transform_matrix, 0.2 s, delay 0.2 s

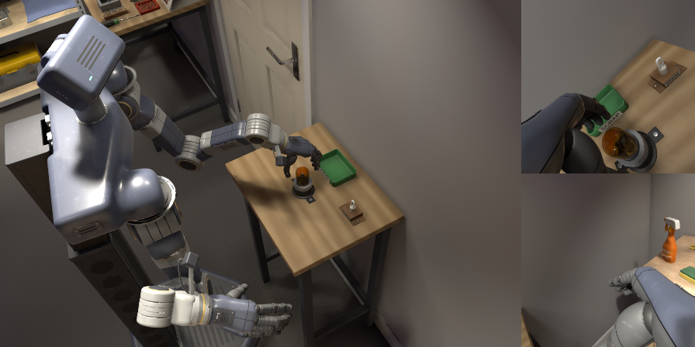R 244 -413 251, 66 33 -68, 56 -81 15, 96, tips 15 -12 123, 21 106 124, 4 106 125, -13 107 122, -28 104 102. L 511 2 99, 0 0 -100, -100 6 1, 74, tips 15 -3 124, 21 -91 126, 4 -91 125, -12 -92 122, -28 -94 108. Base. Camera 171 -856 1197, 15 63 -76, 93 -35 -10
right matrix: 0.503 0.562 0.657 0.244 0.483 -0.813 0.326 -0.413 0.717 0.153 -0.680 0.251; gripper: 0.096; thumb: 0.015 -0.012 0.123; index: 0.021 0.106 0.124; middle: 0.004 0.106 0.125; ring: -0.013 0.107 0.122; little: -0.028 0.104 0.102
left matrix: -0.059 -0.998 -0.005 0.511 -0.998 0.059 0.003 0.002 -0.003 0.005 -1.000 0.099; gripper: 0.074; thumb: 0.015 -0.003 0.124; index: 0.021 -0.091 0.126; middle: 0.004 -0.091 0.125; ring: -0.012 -0.092 0.122; little: -0.028 -0.094 0.108
base: 0.000 0.000 0.000

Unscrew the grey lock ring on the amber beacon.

right matrix: 0.503 0.562 0.656 0.245 0.483 -0.813 0.326 -0.414 0.717 0.153 -0.680 0.251
left matrix: -0.309 -0.951 0.000 0.511 -0.951 0.309 -0.002 0.003 0.002 0.000 -1.000 0.054; thumb: 0.015 -0.002 0.124
